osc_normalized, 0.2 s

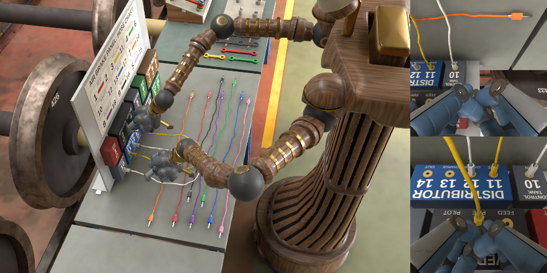R 880 152 204, 58 1 -82, 57 71 41, 0, tips 0 28 136, -29 2 100, 1 24 177, -23 -1 177. L 720 384 199, 57 0 -82, -58 71 -40, 0, tips 0 -28 134, -29 -2 101, 0 -27 179, -27 0 179. Base. Camera 221 1337 1705, 17 -62 -77, -98 -22 -4

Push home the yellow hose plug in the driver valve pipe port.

[0.000, 0.000, 0.000, 0.000, 0.000, 0.000, 1.00, 0.000, 0.000, 0.000, 0.000, 0.000, 0.000, 0.002, 0.006, 0.004, -0.008, -0.002, 0.010, 0.000, 0.000, 0.000, 0.000, 0.000, 0.000, 1.00, 0.000, 0.000, 0.000, 0.000, 0.000, 0.000, 0.000, 0.000, 0.000, 0.000, 0.000, 0.000, 0.000, 0.000, 0.000]
